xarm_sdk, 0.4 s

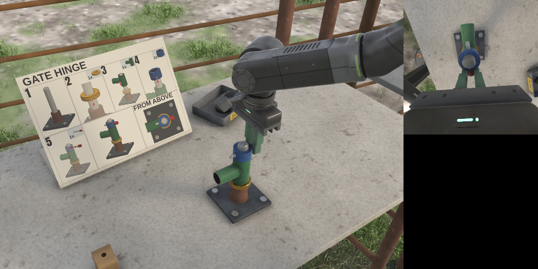R 614 -32 165, 0 1 -100, 89 -45 -1, 15. Camera 363 615 742, 40 -67 -62, -86 -52 0
arm.set_servo_cartesian([613.8, -31.6, 164.8, -179.7, -0.5, 63.1])
arm.set_gripper_position(115)

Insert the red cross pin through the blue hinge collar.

arm.set_servo_cartesian([614.3, -30.8, 165.1, -179.7, -0.5, 63.1])
arm.set_gripper_position(347)
